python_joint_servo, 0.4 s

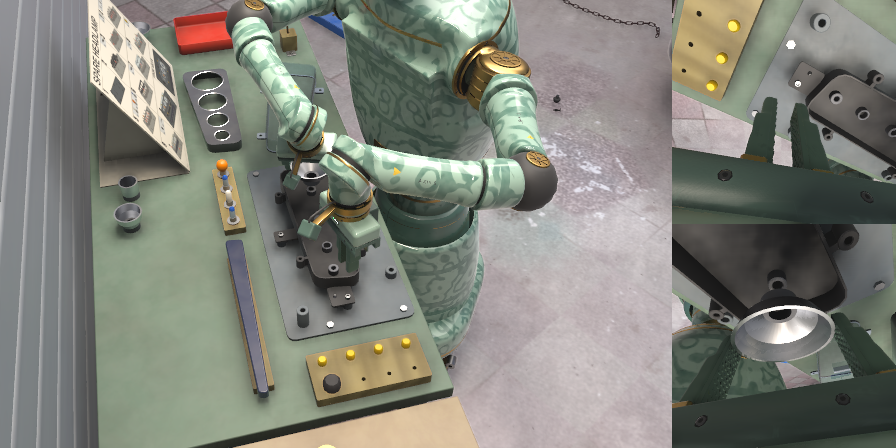R joints 114 -11 -102 71 -107 132 -14, 402 52 108, -33 -34 -88, 72 -69 0, 82. L joints 111 55 -84 90 143 -130 -105, 541 339 173, 0 0 -100, -15 -99 0, 15. Torso joints 239. Base. Camera 1057 946 1083, -44 -54 -72, -78 62 0
right.servo_j([1.985, -0.197, -1.777, 1.240, -1.867, 2.298, -0.244])
right.gripper.move(0.082)
left.servo_j([1.942, 0.954, -1.461, 1.563, 2.491, -2.276, -1.837])
left.gripper.move(0.015)
torso.move(0.239)
base.move(0.000, 0.000, 0.000)

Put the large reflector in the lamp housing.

right.servo_j([1.944, -0.198, -1.788, 1.239, -1.880, 2.263, -0.223])
right.gripper.move(0.080)
left.servo_j([1.941, 0.953, -1.462, 1.560, 2.489, -2.274, -1.832])
